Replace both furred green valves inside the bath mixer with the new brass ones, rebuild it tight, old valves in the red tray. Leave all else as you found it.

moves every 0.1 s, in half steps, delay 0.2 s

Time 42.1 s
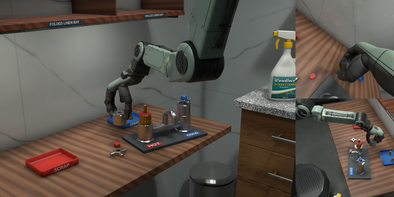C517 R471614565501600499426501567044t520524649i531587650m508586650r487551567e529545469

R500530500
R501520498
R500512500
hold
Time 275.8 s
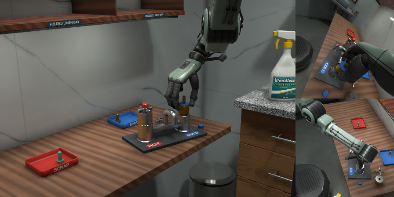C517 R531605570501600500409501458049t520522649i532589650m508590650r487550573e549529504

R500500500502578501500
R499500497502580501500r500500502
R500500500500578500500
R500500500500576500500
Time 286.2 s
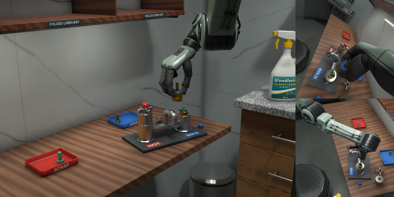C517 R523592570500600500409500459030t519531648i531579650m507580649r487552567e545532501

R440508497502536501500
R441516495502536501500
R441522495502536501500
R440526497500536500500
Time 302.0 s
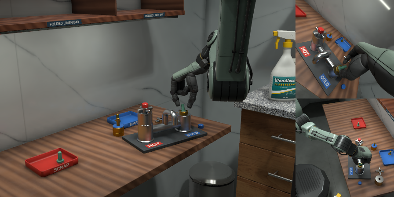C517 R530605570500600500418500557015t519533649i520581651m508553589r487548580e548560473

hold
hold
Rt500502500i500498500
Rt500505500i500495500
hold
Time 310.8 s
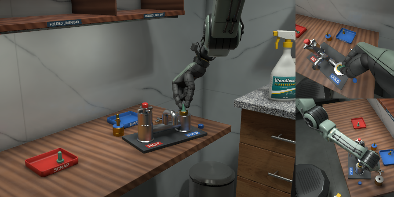C517 R531607575496581441428539558000t519543648i522568650m508552578r487549570e550533511

R499480502
R502478501
R502482501
R500490500t501509497i501492497r500501500
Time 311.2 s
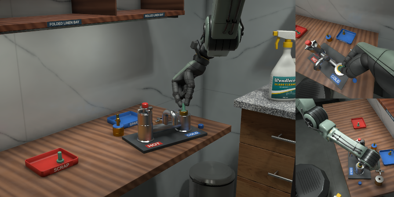C517 R531605575496581441428539558000t519544648i522569650m508554576r487550568e550533510

R500494500t501511497i501490496
Rt500495502i499505502m499498514r500498512
Rt500498502i499502502
Rt501500502r500498510
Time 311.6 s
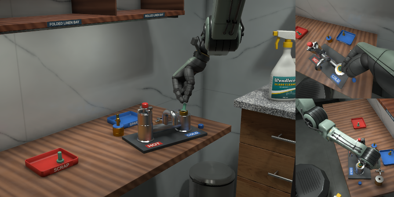C517 R531602575496581441428539558000t519549646i523563648m508554576r487551567e550534510

Ri500497501
R498498499503500499500t500501500
R498498499506500499500t501508497i502491497m500500498r500500498
Rt502515495i503485494m501500496r500500496
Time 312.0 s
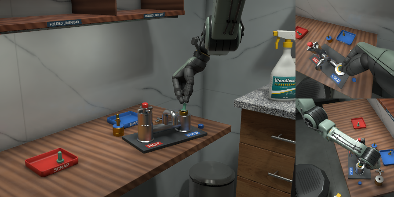C517 R531602575496581441428539558000t519548649i522565651m507552590r487548580e550534510

Rt501513496i502488496
Rt500505499i499500500m500500496r500500496
Rt500504499i499502500m500500497r500501498
Ri500501500m499500500r500501501
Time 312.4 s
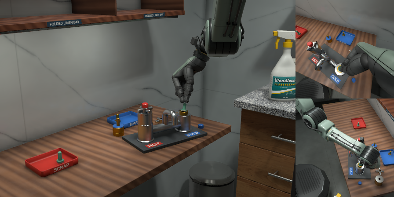C517 R531601575497582443429538559000t519547649i523560650m508552586r487548576e550536508

Rm500500502r500500502
Rt500503499i500501500m500500503r500500503
Rm500500503
Rr500500502
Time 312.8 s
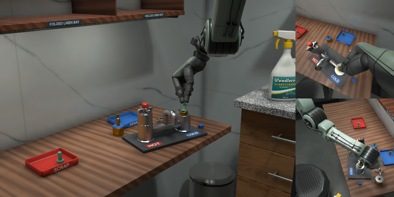C517 R531602575497582443429538559000t519547649i523561650m508552585r487549576e550536508

hold
Ri500502500m500500501
Rt500503499
Rr500500501
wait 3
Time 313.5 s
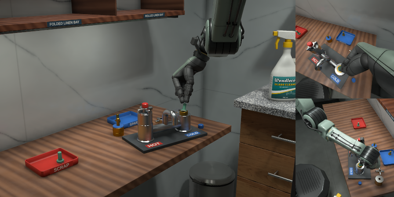C517 R531602575497582443429538559000t519546649i523561650m508552589r487549579e550536508

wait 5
Rr500500499
hold
hold
hold
hold
Rt500503499i500503501
hold
Rt500504498i500501500m500500499
Rt501505498i501496498m500500498r500500498
R501496503t501508497i502493497m500500496r500500496
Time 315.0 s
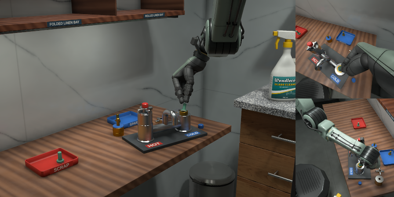C517 R531602575497582443429538559000t519547649i523564651m508552589r487549578e550536508

R501490506t500504499i500500499m500500496
R503488507t500503499i500502500m500500497r500500497
R503488507r500500499
R501492506i500502500m500500501r500500501
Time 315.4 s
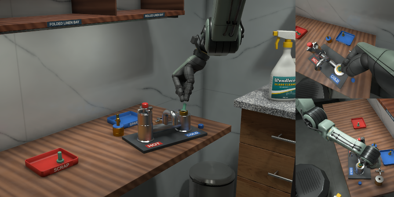C517 R531600576497582443429538559000t519546648i524560650m508552584r487549575e550535509

hold
hold
hold
hold
Ri500503500
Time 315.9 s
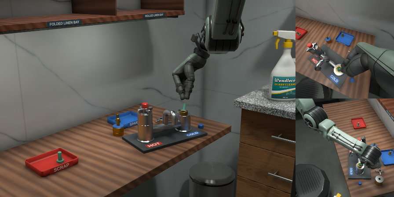C517 R532599577497582443429538559000t518546648i524561650m508552585r487549575e550534510

hold
R500500500499502497500t500502499i500504501
R500500500499508494500t500495500i500510502m500500502r500500502
R502502501498516492500t500488500i498520503m500500504r500500504
R502502504496524488500t500485500i498521501m500500504
R502504504494528487500t500490500i497518500
R502504504494528484500t500496500i498505497
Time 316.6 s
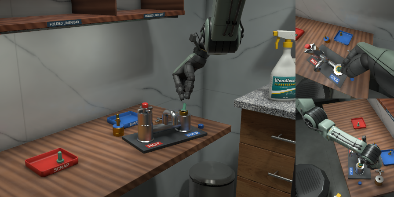C517 R532599577496582443434541563000t518542648i524566652m508552587r487549577e550535508

R504504505494528484500i499500498
R504502505494528484500t501501500
R503504502494528484500t501502500
R503504502494526484500i499500500
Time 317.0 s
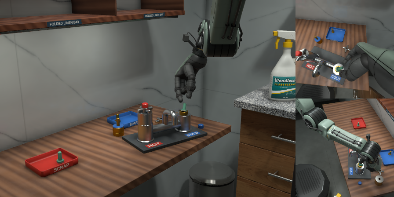C517 R532600578492580440454551573015t518532648i521580650m508552589r487549579e548537506

R504504505494526484500
R504502505497528483500
R502502504497528483500
R503504502494528484500t500501500
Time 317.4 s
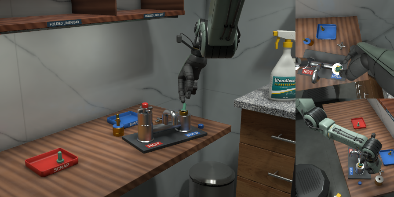C517 R533601579489578438477559578013t519534648i521580650m508552589r487549579e547538506

R505502503494526487500
R502502504496518488500
R501500503498512492500
R500500500
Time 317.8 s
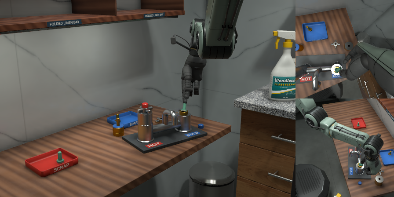C517 R534601580484577438502563578013t519535648i520580650m508552589r487549579e545538505

hold
hold
hold
hold
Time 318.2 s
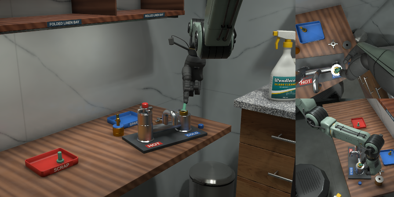C517 R534601580484577438508563577012t519535648i520580650m508552589r487549579e544538506

hold
R498502496
R498506492
R498512489
R497516486
R495516485
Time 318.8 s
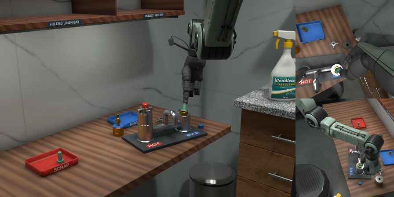C517 R534602579484577438508563577012t519535648i520580650m508552589r487549579e544539505

R495516485
R496512488
R498510492
R499504497
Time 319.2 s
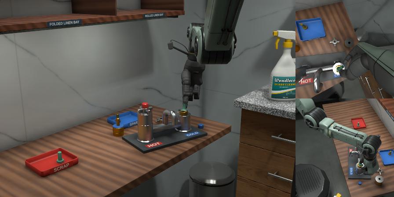C517 R533606576484577438508563577012t519535648i520580650m508552589r487549579e544542502

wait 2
Rt500502500i500499500
Rt500503500i500497500
hold
Rt500503500i500497500
Ri500497500
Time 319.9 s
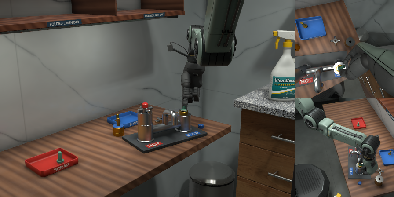C517 R533607575484577438508563577009t519537648i521578650m508552589r487549579e543543501

Rt500502500
Rt500503500i501497500
Ri501497500
Rt500503500
Rt500503500i500497500
Rt500498500i500497500
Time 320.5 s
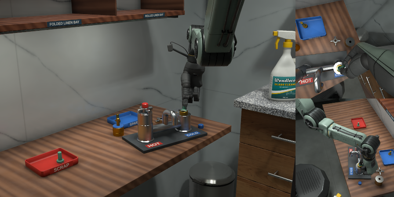C517 R533607575484577438508563577002t520541648i522573650m508552589r487549579e543543501

hold
Ri500497500
Ri500496500
Ri501496500
Ri500499499
Rt501512497i502488495m500500498r500500499
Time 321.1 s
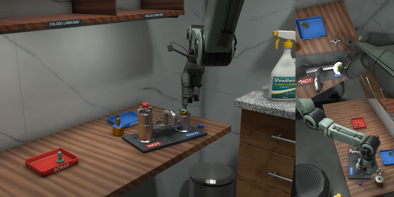C517 R533607575484577438508563577002t520539648i522569651m508552589r487549579e543543501

Rt502523492i504478490m500500496r500500496
Rt503530488i505471486
Ri505472486m500500496r500500497
Ri503471486m500500496r500500497
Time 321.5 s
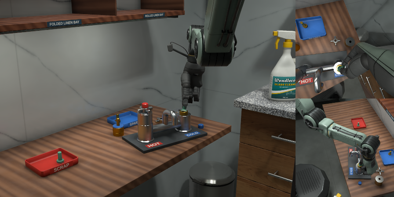C517 R533607575484577438508564577000t520541648i523566650m508552587r487549578e543543501

Rt506527489r500500497
Rm500500496r500500497
Rm500500496r500501497
hold
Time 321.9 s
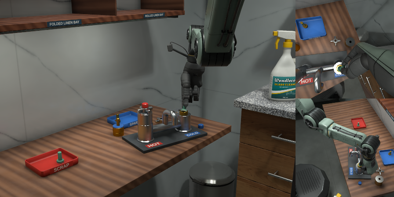C517 R532607575484577438508563577000t517542647i522566650m508553582r487549573e543543501

R499500497501500498500t507528489m500500497r500501497
R499498497507500497500
R499496494512500496500i505472486m500501498r500501498
R498494492518500495500
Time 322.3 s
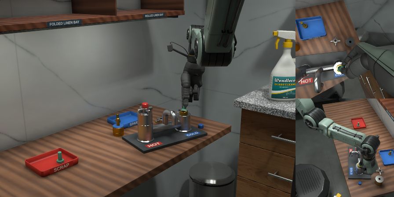C517 R532607575484577439508563577000t518542648i523566650m508553578r487550570e543543500

R497494491523500494500
R498492489528500494500
R496492488529500493500
R497494486529500493500
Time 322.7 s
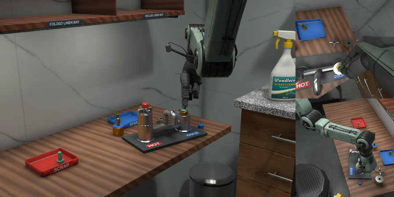C517 R532606574487585450511552585000t518542648i522566650m508554577r487551568e542550491

R497496486529500493500
R497496486529498493500
R495496485529498493500
R497498486529500493500
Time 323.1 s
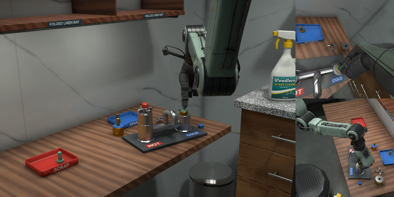C517 R532605573492595471513530594000t518542648i522566650m508554576r487551568e541558476

R497500486529500493500
R497500486526500493500
R498500489520500494500
R497502493514500497500
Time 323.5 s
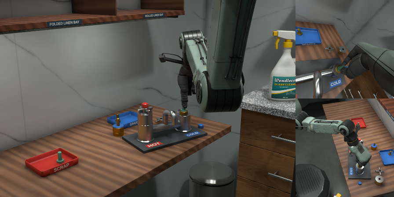C517 R531604571498600493513507599000t518542648i522566650m508554576r487551568e540564461

R498502496508500498500t507528489i505472487m500500499r499501499
hold
hold
hold
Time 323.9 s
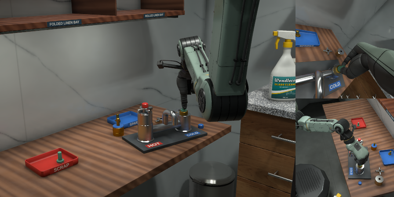C517 R531604570501600505514495599000t519542648i522566650m508554576r487551568e541566453

R498500499
R499498497
R500492500
R500488500
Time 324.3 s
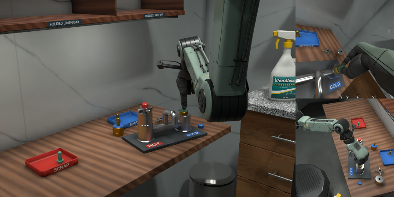C517 R531604570501600505514495599000t519542648i523566650m508554576r486552567e541566453

R500484500
R500478500
R500478500494500501500
R500486500489500502500t507528488
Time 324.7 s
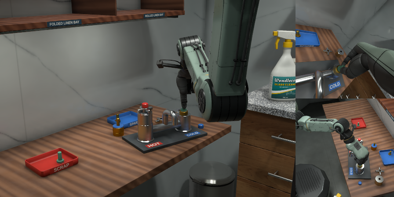C517 R531603570501600505513495599000t519542648i523566650m508554576r486552567e541566453

R501490503492500502500
R501492503
R500494500
R499496497
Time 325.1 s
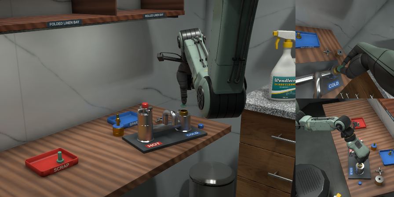C517 R531599570500600500514500599000t520542648i523566650m508554576r486552567e540565457

hold
hold
hold
hold
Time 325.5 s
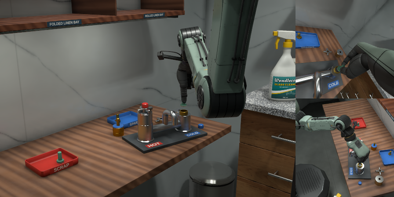C517 R531598570500600500514500599000t521543648i523566650m508554576r486552567e540565457

R500498500t505523491i503477489
R500496500t505519493i503480492
R500496500t504517494i500482492
Rt504515495i497483493
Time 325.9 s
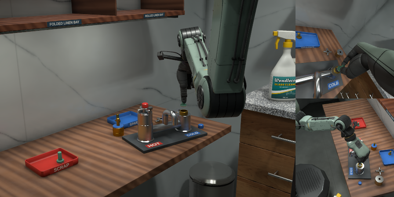C517 R531598570500600500513500599000t521543648i525566650m508554576r486552567e540565457

Rt505514496i500485494
Rt504513496i502487495
R497498498t503512496i502488496
R485494490t501512496i502489496
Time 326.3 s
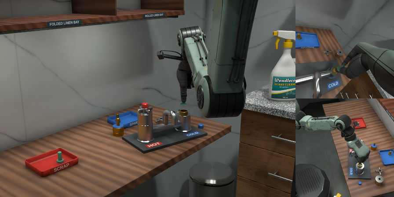C517 R531598570500600500514500599000t522542648i522567650m508554576r486552567e540565457

R470486480
R450476467500498500500t500511497i502488496
R433470456500496500500
R424466452500496500500
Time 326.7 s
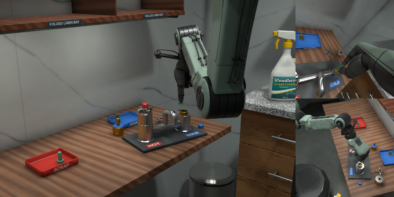C517 R528596568500600500514500599000t523542648i522567650m508554576r486552567e540565456

R420464450500496500500
R419470449499496502500
R419476449497496501500
R417484448497496501500t500511497
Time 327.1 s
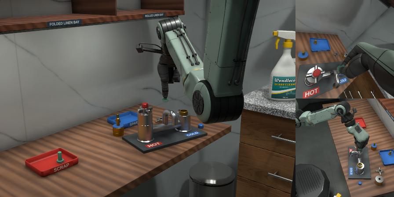C517 R512589558501600501511499599000t523541648i522567650m508554576r486552567e537566451

R415492447499496502500
R415498447499496502500
R415502447499494502500
R415510447t499511497
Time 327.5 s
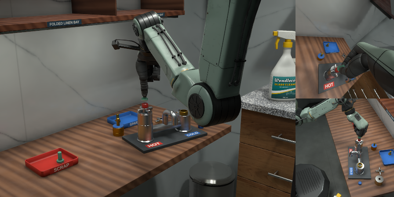C517 R493585546500600501508499600000t522541648i522567650m508554576r486552567e534566448

R417518448497496501500
R420526450497496501500
R422534451499496502500
R422540451499496502500
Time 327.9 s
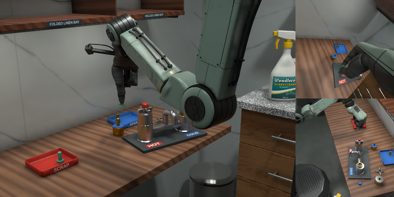C517 R474587534500600500505500600000t521541648i522567650m508554576r486552567e531566447

R424542452500496500500
R424542452500496500500
R425542451499496502500t501511496
R425542451499496502500
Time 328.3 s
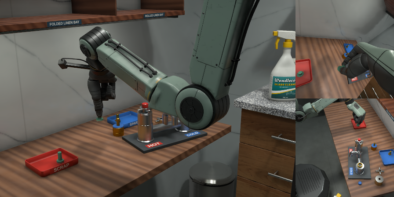C517 R457596523501600500502500600000t520541648i522567650m508554576r486552567e527566445

R424540452499496502500
R424540452499494502500
R424540452
R427540455499496502500
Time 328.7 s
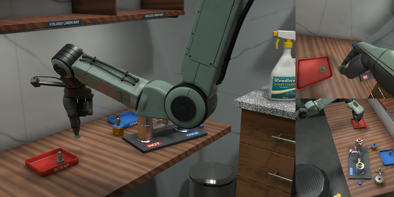C517 R440606512501600500499500600000t520542648i522567650m508554576r486552567e520564445

R433536456499496502500
R448528466
R467518478
R485508490499498502500
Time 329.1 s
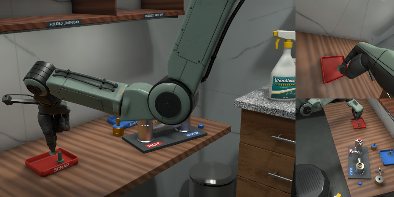C517 R424614502501600500496500600000t520542648i522567650m508554576r486552567e510562445

hold
hold
hold
R500500500
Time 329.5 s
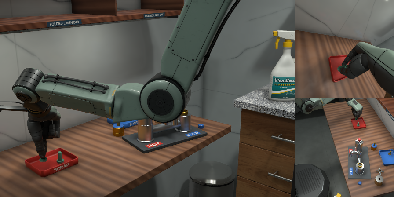C517 R419617499500600500495500600000t520542648i522567650m508554576r486552567e507560444

hold
hold
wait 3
R500512500
R500524500
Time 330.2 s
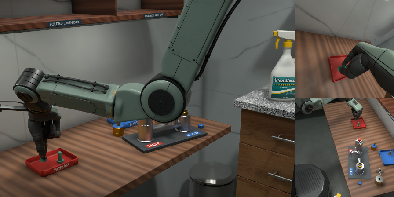C517 R419617499500600500495500600000t520542648i522567650m508554576r486552567e507560444

R500526500
R500522500
R500516500
R500512500
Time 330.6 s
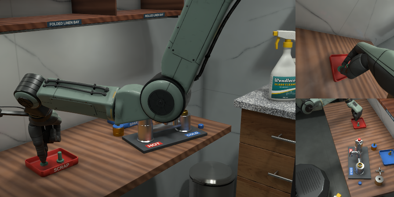C517 R419621499500600500495500600000t520542648i522567650m508554576r486552567e507560445

R500506500
hold
hold
hold
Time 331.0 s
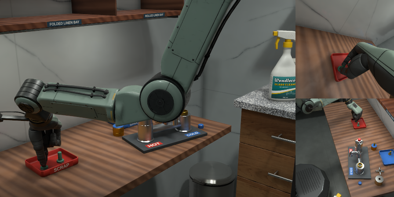C517 R419624499500600500495500600000t520541648i522567650m508554576r486552567e507560445

hold
R500502500
hold
R502502501
hold
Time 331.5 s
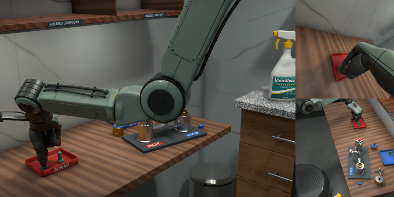C517 R419624499500600500495500600000t520541648i522567650m508554576r486552567e507560445

hold
hold
Rt500506498i501494498
Rt500501500i500499500
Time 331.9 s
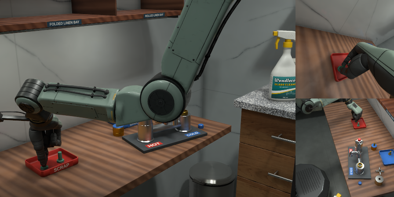C517 R419624499500600500495500600000t520541648i522567650m508554576r486552567e507560445

Rt500499500i500501500
R500502500500498500500
Rt500499500i500501500
Ri500501500
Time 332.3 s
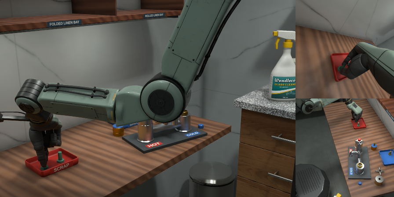C517 R419624499500600500495500600002t519539648i522568650m508554576r486552567e507560445

Rt500496500i499505500
hold
Rm500500502r500499502
Ri499504500r500498506
Rt500501501m500499508
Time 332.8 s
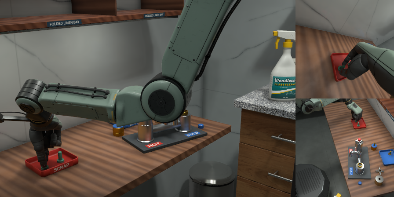C517 R419624499500600500494500600007t519536648i521572650m508554576r486552567e508561445

Ri500502500m500499506r501499506
Rm500499509r501499506
Rt500501500m500500506r500499506
Rm500500506r500499504
